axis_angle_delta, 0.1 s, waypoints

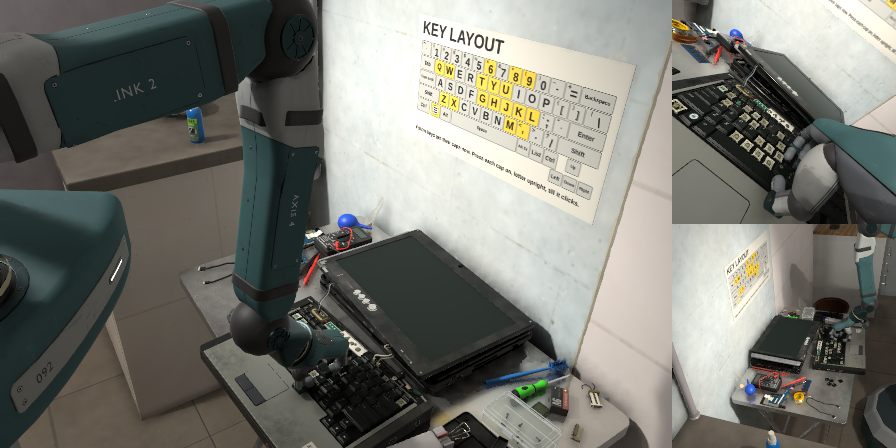R 332 316 27, -5 8 -100, 77 64 1, 15, tips 17 26 107, 17 67 107, 7 43 73. Base. Camera 387 -313 695, -4 86 -51, 100 5 0

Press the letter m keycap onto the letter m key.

position: 0.0 0.0 0.4; rotation: -0.50 -0.65 -0.57 0.1; gripper: 1.6; thumb: 0.0 0.0 0.0; index: 0.0 0.0 0.0; middle: 0.0 0.0 0.0
base: 0.0 0.0 0.0
